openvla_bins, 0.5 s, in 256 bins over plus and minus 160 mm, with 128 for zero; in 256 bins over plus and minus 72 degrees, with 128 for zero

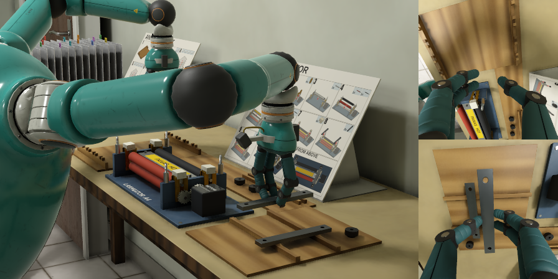R 124 106 1307, 0 97 25, -50 -22 84, 17, tips 0 -18 145, 12 16 147, -12 16 147. L -124 -96 1851, -1 97 24, 97 -5 24, 32, tips 0 25 145, 12 -24 147, -12 -24 147. Base. Camera 1308, 0 -97 -24

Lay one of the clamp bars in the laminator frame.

70 91 190 128 128 129 3 128 128 128 128 129 128 128 129 128 128 128 128 128 128 128 65 128 128 128 128 128 128 128 128 128 128 128 128
